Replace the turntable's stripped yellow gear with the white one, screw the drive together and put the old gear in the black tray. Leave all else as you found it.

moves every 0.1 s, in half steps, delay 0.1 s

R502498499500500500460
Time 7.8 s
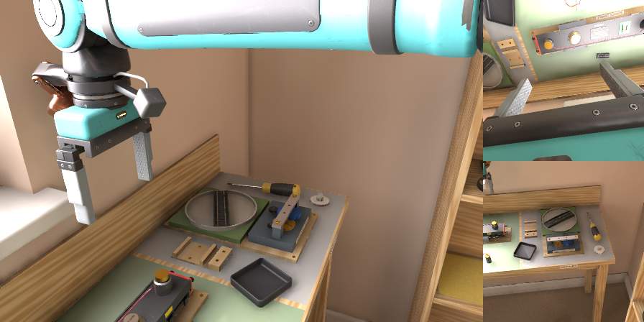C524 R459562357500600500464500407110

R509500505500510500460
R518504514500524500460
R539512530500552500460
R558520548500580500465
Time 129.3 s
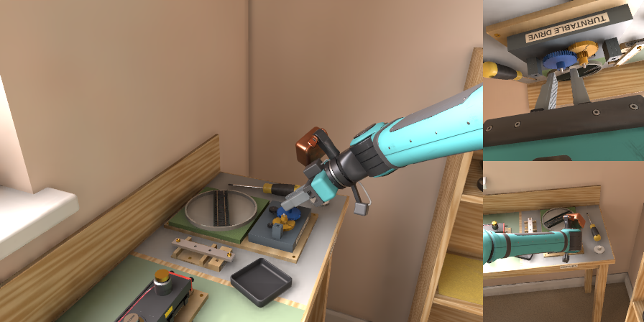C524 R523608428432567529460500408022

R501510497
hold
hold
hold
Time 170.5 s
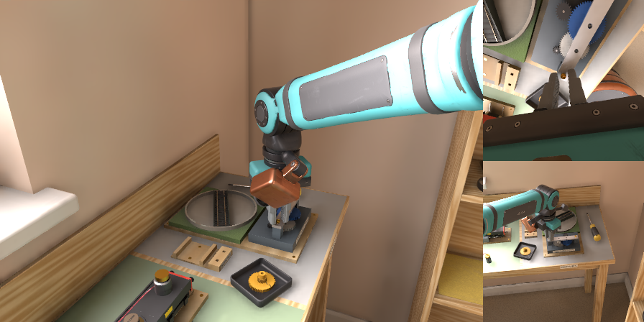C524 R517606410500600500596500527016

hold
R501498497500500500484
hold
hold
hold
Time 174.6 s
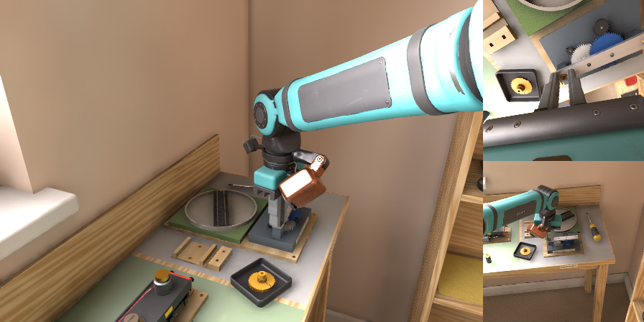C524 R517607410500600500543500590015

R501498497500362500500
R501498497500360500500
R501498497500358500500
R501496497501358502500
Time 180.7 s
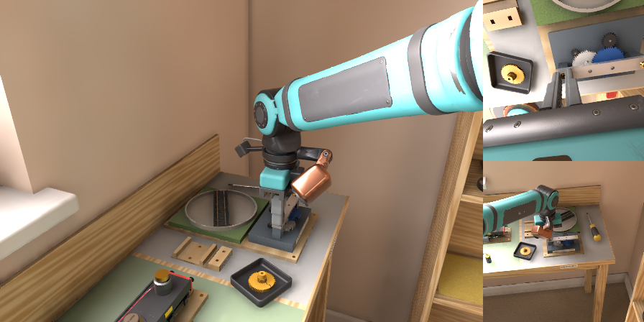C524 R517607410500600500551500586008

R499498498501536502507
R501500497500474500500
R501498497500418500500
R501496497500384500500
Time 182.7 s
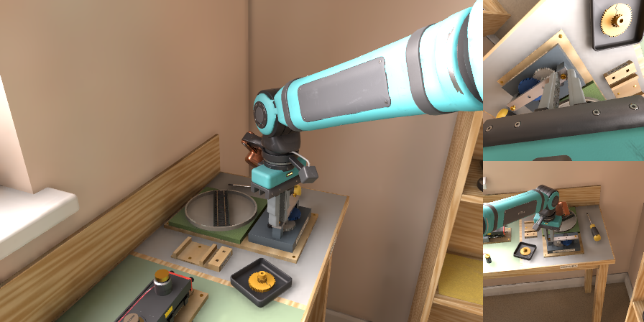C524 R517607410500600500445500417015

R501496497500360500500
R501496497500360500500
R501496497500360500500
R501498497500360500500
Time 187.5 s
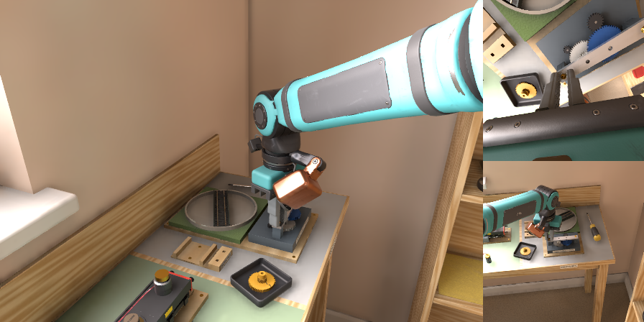C524 R517607410500600501573499568015

R501498497500418500500
R501498497500384500500
R501498497500368500500
R502498499500362500500
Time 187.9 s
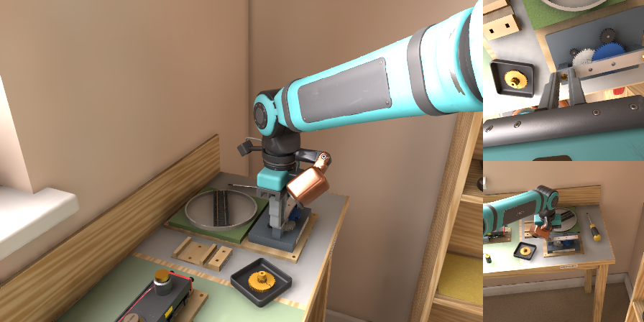C524 R517607410500600501524500597015

R502496499500360500500
R501496497500358500500
R501496497500358500500
R501498497502360499500
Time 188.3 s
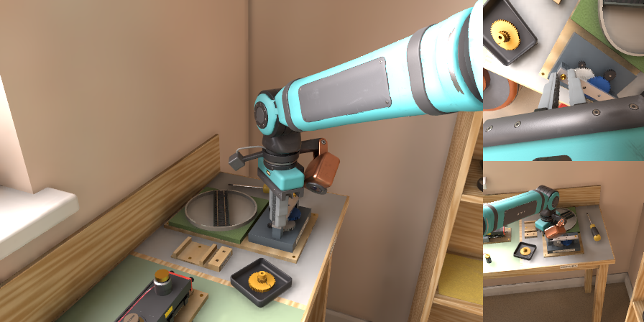C524 R517607410500600500445500583015

R501498497502360499500
R501498497502360499500
R501496497501360502500
R501496497501360502500
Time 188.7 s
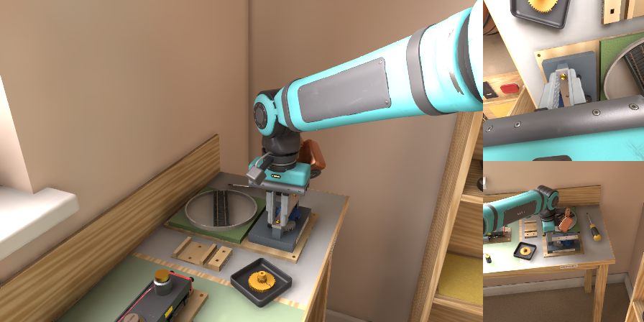C524 R517607410500600500401500516015

R502496499500360500500
R502498499500360500500
R502498499500360500500
R501498497500360500500
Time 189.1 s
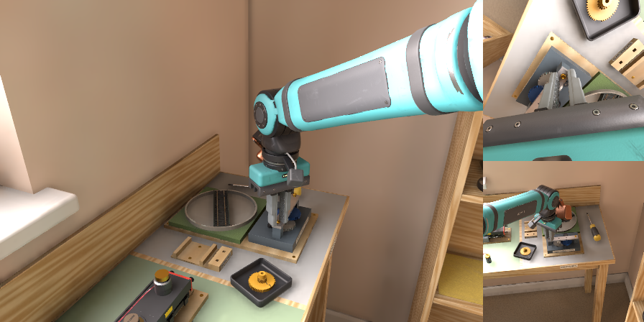C524 R517607410500600500422500438015

R501496497501360502500
R501496497501360502500
R501496497501360502500
R501498497500358500500
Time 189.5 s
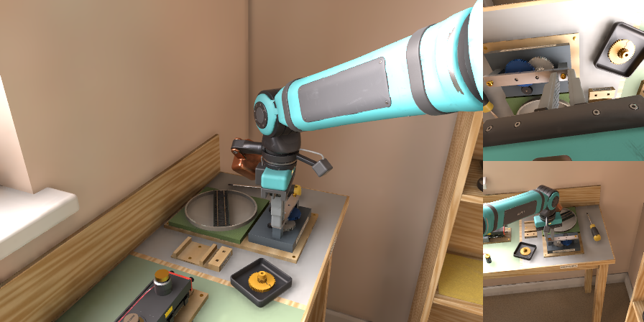C524 R517607410500600500493500400015

R501498497500358500500
R502498499500360500500
R502498499500360500500
R501496497500360500500
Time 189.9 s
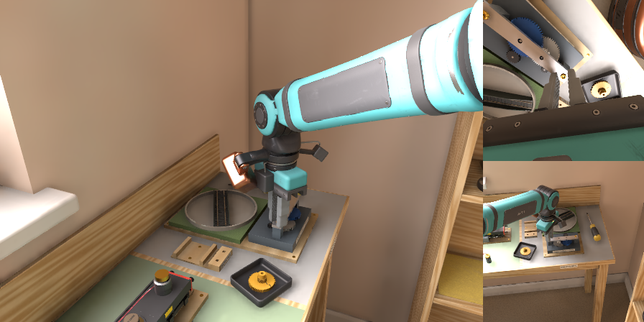C524 R517607410500600500569500428015

R501496497500360500500
R501496497500362500500
R502498499500378500500
R500498500500400500500
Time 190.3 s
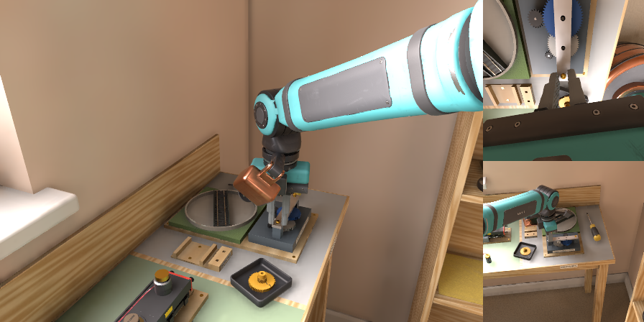C524 R517607410500600500600500507015

R499498498500438500500
hold
hold
hold
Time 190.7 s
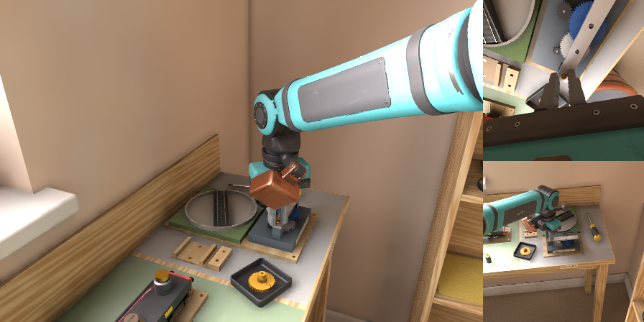C524 R517607410500600500596500527015

hold
R502496499500526500485
R502496499500556500500
R501498497500594500500
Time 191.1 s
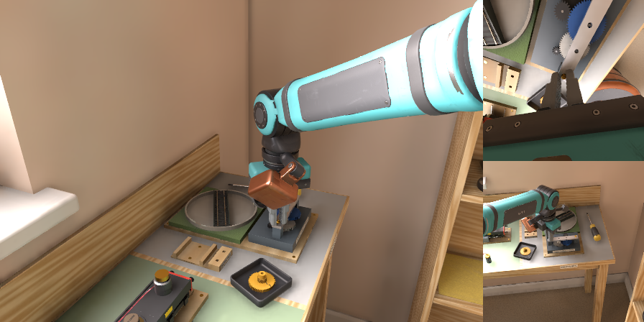C524 R517607410500600500600500508008

R501498497500618500500
R501498497500634500500
R501498497500640500500
R501498497500640500500
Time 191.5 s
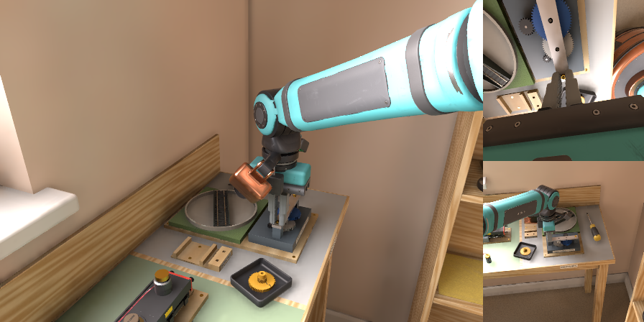C524 R517607410500600500583499444008

R501498497500640500500
R499496498502640499500
R499496498502640499500
R499496498503640501500
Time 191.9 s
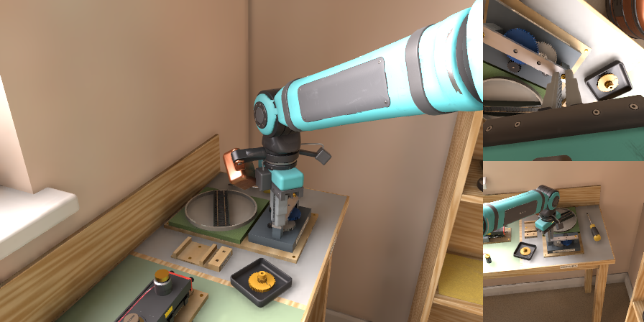C524 R517607410501600499515499401008

R499496498503640501500
R499496498501640502500
R499496498500640500500
R499496498500640500500
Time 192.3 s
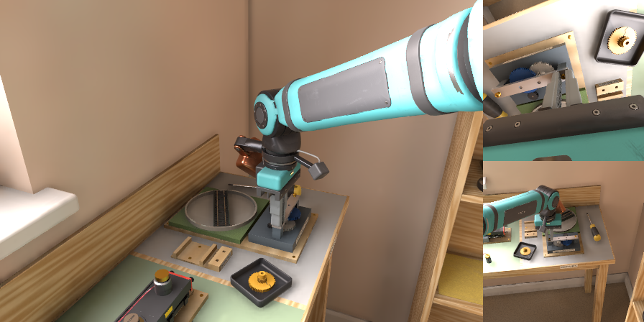C524 R517607410500600499437499422008

R499496498500640500500
R499496498503640501500
R499496498502642499500
R499496498502642499500
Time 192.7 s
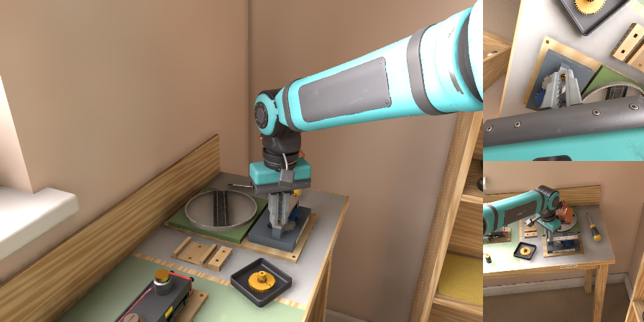C524 R517607410500600500400500494008

R499496498500640500500
R499496498500640500500
R499496498501640502500
R499496498501640502500
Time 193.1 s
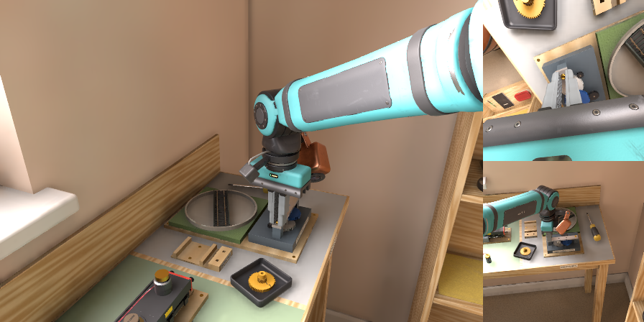C524 R517607410500600500428500570008

R501496497501640502500
R501496497500640500500
R501496497498640501500
R501496497498640501500
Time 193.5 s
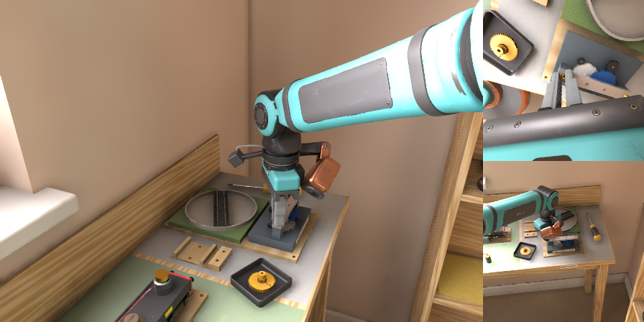C524 R517607410500600501503499600008

R501496497498638501500
R501496497500622500500
R501496497500596500510
R501496497500536500507
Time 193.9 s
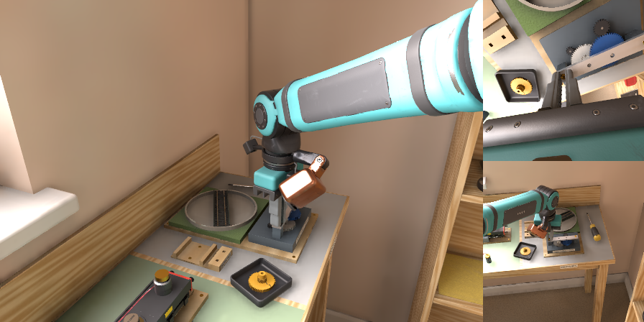C524 R517607410500600501569499572009

R501496497501474502500
R499496498501418502500
R501498497500384500500
R501498497500366500500
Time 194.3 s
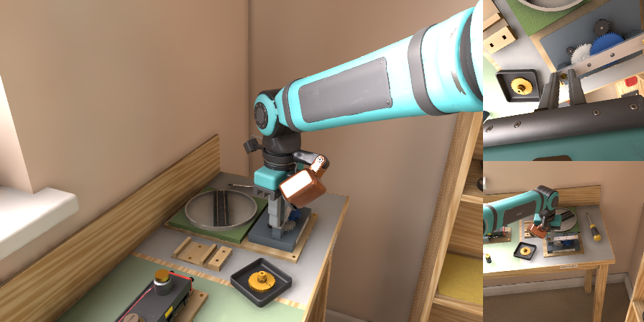C524 R517607410500600501543500590015

R502498499500360500500
R502496499500360500500
R501496497502360499500
R501498497502360499500
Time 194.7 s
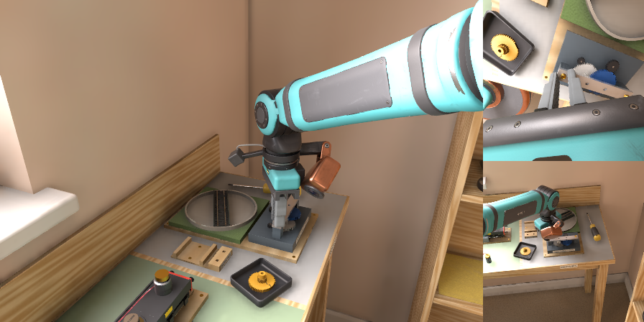C524 R517607410500600500454500589015

R501498497502360499500
R501498497500360500500
R501496497500360500500
R501496497500360500500
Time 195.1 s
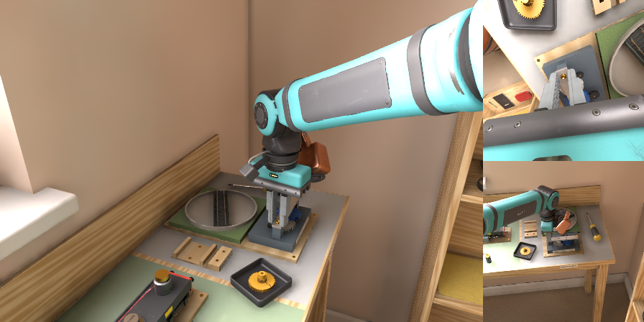C524 R517607410500600500403500526015

R501496497501360502500
R501498497501360502500
R502498499501360502500
R502498499502360499500
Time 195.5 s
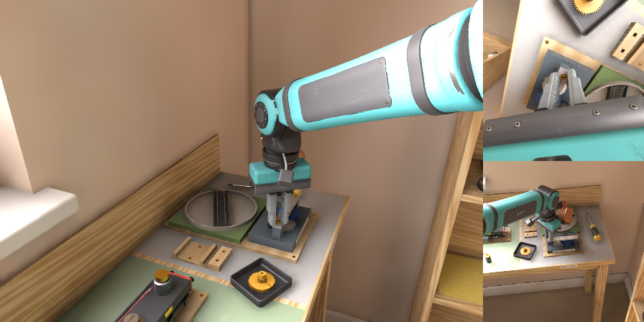C524 R517607410500600500411499455015

R502496499502360499500
R501496497500360500500
R501496497500360500500
R501498497500358500500
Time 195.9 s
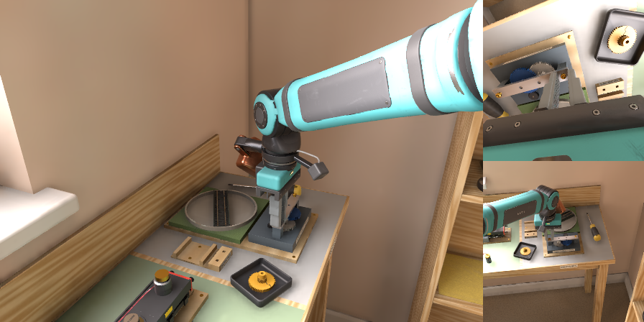C524 R517607410500600500472500404015

R501498497500358500500
R501498497500360500500
R502498499500360500500
R502496499500360500500
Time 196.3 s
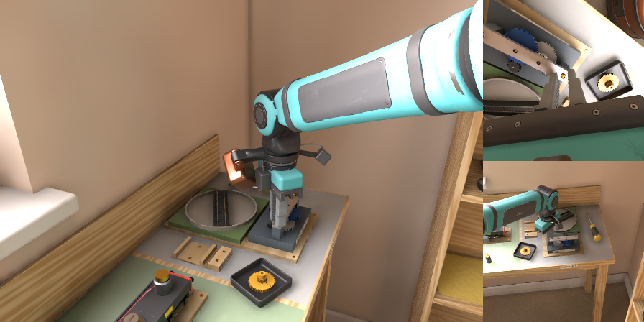C524 R517607410500600500553500415015

R502496499500360500500
R501496497500360500500
R501498497500362500500
R499498498500378500500
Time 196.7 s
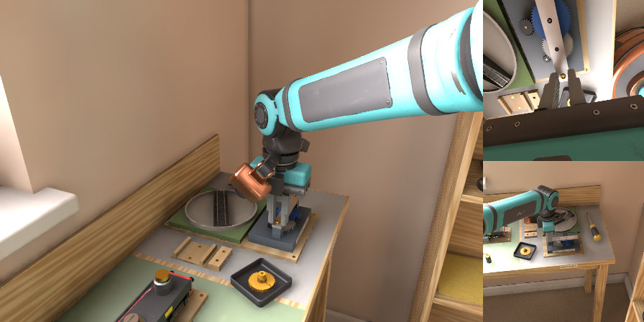C524 R517607410500600501598500481015

R499498498499400498500
R501498497499438498500
R501498497500470500500
hold
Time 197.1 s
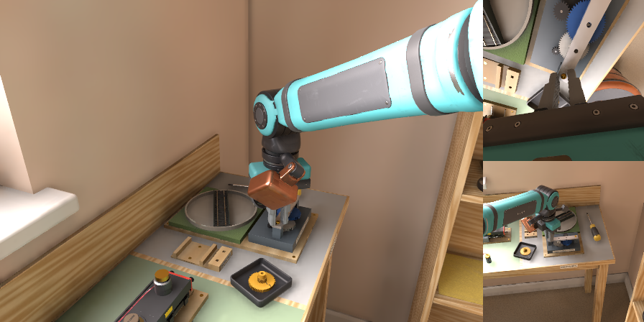C524 R517607410500600500597500526015

R502496499500498500500
hold
hold
R501498497500522500485
